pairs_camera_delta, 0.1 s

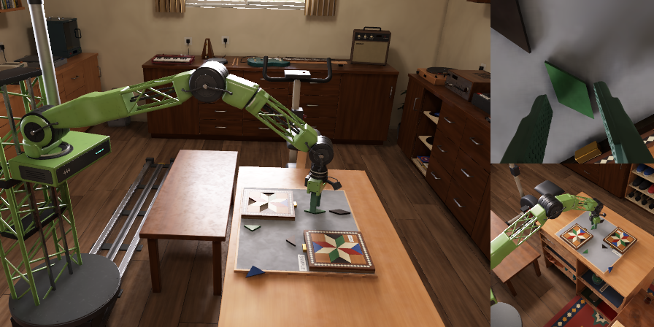R 266 173 1559, -2 91 42, -42 37 -83, 44. Base. Camera 831, 2 -91 -42

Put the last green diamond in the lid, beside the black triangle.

position x=+2 y=+8 z=+3 rotation rx=+0.0 ry=+0.0 rz=-0.1 | base forward=+0 left=+0 turn_left=+0.0
